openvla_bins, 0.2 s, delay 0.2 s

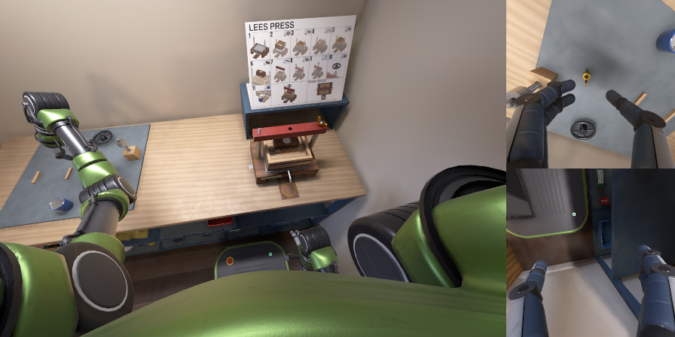R 196 356 744, -4 27 96, -15 -95 26, 126, tips 0 -75 146, 12 74 147, -12 74 147. L -683 -51 698, 1 50 87, -87 43 -24, 44, tips 0 31 145, 12 -30 146, -12 -30 146. Base. Head -9 60. Camera 1526, 0 -50 -87

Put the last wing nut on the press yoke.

128 128 128 128 128 128 255 128 128 128 128 128 128 128 128 128 128 135 139 127 127 128 90 128 128 128 128 128 128 128 128 128 128 128 128 128 128
